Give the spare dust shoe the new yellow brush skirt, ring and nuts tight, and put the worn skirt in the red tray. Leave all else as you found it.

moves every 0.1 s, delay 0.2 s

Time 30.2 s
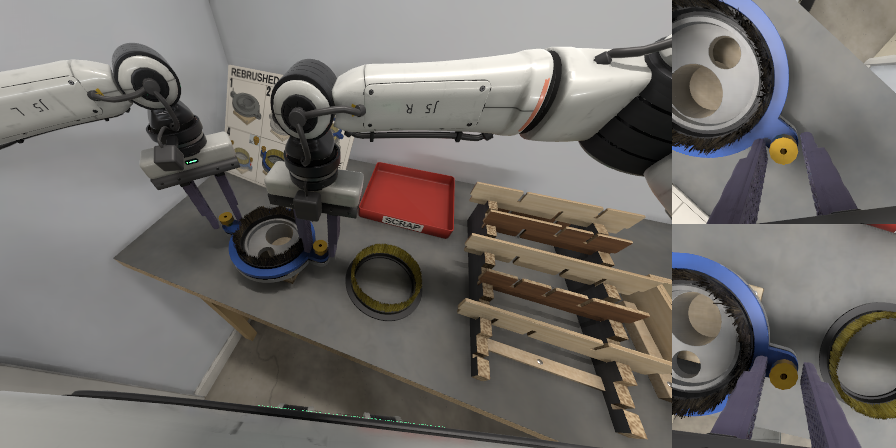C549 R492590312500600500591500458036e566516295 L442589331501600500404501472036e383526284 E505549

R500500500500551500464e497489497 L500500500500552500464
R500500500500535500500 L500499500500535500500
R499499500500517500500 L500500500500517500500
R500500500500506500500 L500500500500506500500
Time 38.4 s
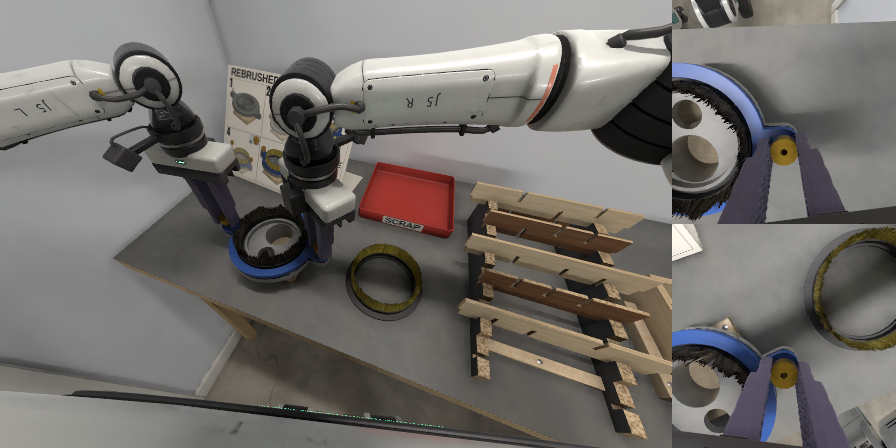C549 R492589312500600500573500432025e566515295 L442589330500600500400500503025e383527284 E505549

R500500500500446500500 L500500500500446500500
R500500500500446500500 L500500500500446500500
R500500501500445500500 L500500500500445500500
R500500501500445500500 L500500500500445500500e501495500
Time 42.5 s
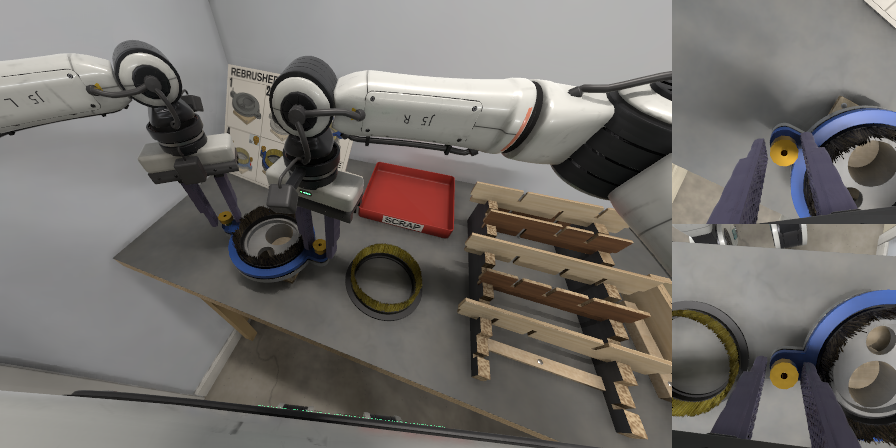C549 R492589312500600500427500568036e566525297 L442589331500600500600500497036e383522284 E505549

R500500500500554500500 L500499500500554500500e499500499
R500500500500554501500 L500500500500554500500
R500499500500554501500 L500500500500554500500
R500500500500554500500 L500501500500554500500
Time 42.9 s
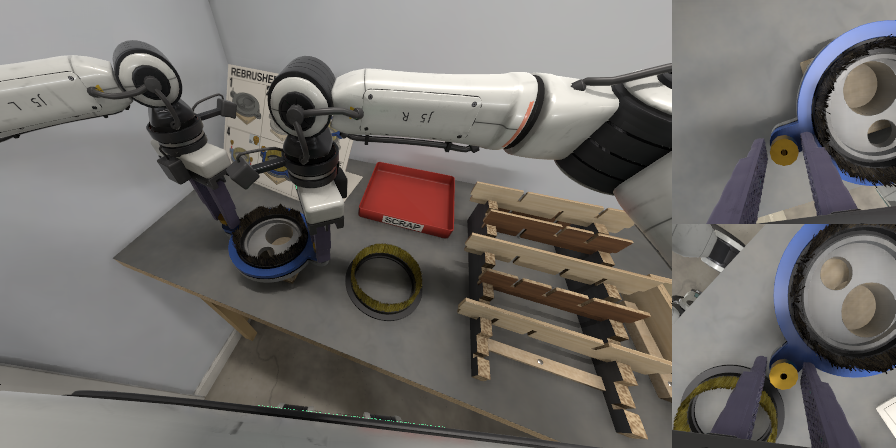C549 R492589312500600500500500600036e566523297 L442589331500600500566500425036e383523284 E505549

R500500500500554500500 L500500500500554500500e500500500
R500500500500554500500 L499500500499554500500
R500500500500554500500 L500500500500554500500
R499500500500554500500 L500500500500554500500
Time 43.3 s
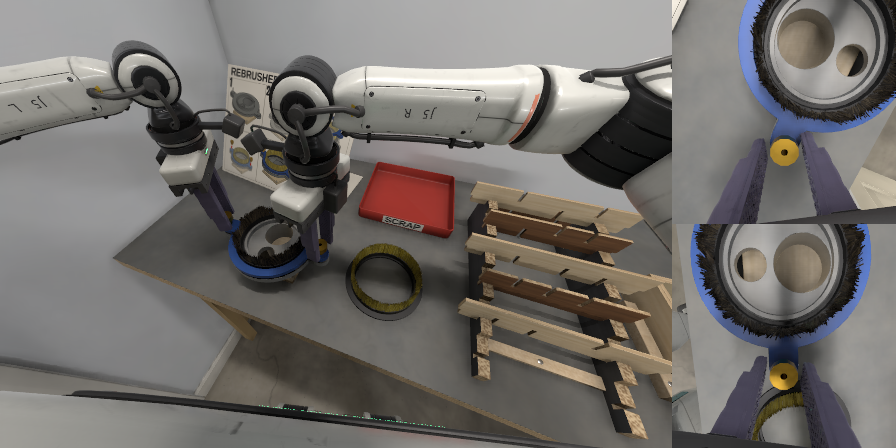C549 R493589312500600500567500575036e566521296 L442589331500600500499500400036e383524284 E505549

R500500500500554500500 L500500500500554500500
R500500500500554500500 L500500500500554500500e500499500
R500500500500554500500 L500500500500554500500
R500500499500554500500 L500500500500554500500
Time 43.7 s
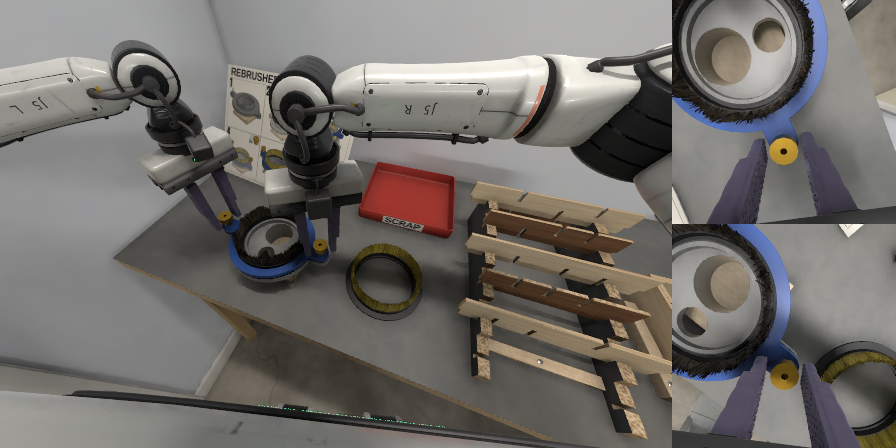C549 R492589312500600500600500501036e566518296 L442589331500600500426500433036e383525284 E505549

R500500500500554500500e499489497 L500500500500554500500
R500499501500554500500 L500500500500554500500
R500499500500551500464 L500500500500551501464e501499501
R500500500500535500500 L500500500500535501500
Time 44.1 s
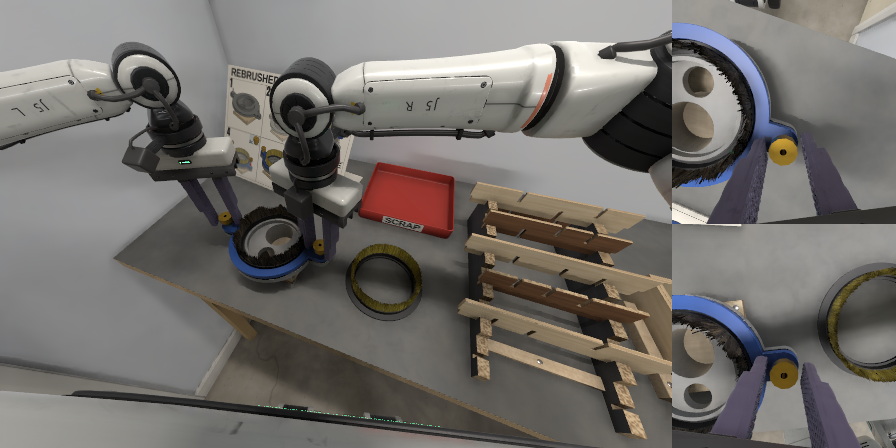C549 R492589312500600500568500427036e565514295 L442589331501600500400501510036e383527284 E505549

R500501499500517500500 L501500500500517500500
R500500500500506500500 L500500500500506500500
hold
hold
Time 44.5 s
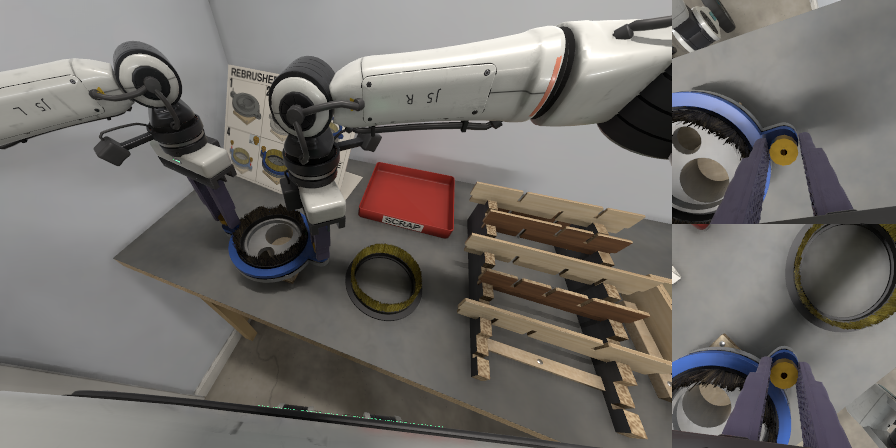C549 R492589312500600500530500405025e565512294 L442589331500600500414500552025e383526284 E505549

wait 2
R500500500500477500500 L500500500500477500500
R500500500500454500500 L500500500500454500500
R500500500500447500500 L500500500500446500500
R500500500500446500500 L500499500500446500500e500495499
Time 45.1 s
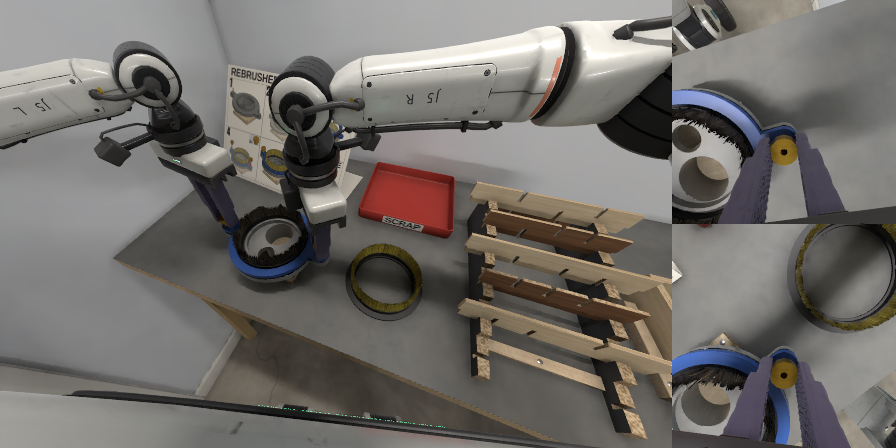C549 R492589312500600500561500420025e565514295 L442589331500600500402500520025e383526284 E505549

R500500500500445500500 L500499500500446500500
R500499500500446500500 L500499500500446500500
R500499501500446500500 L500499500500446500500
R500499501500446500500 L500499500500446500500
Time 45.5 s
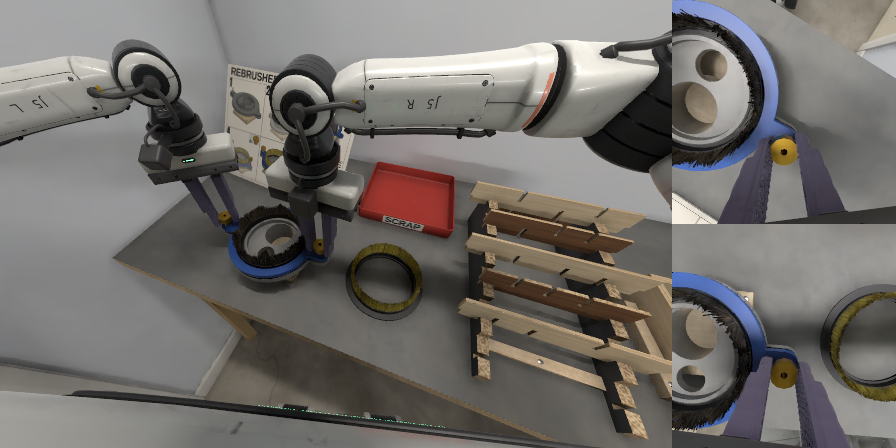C549 R492589312500600500600500491025e566517296 L442589330500600500419500441025e383525284 E505549

R500499501500446500500 L500499500500446500500e499497499
R500499500500446500500 L500499500500446500500
R500499500500446500500 L500499500500446500500
R500499500500446500500 L500498500500446500500e500496499
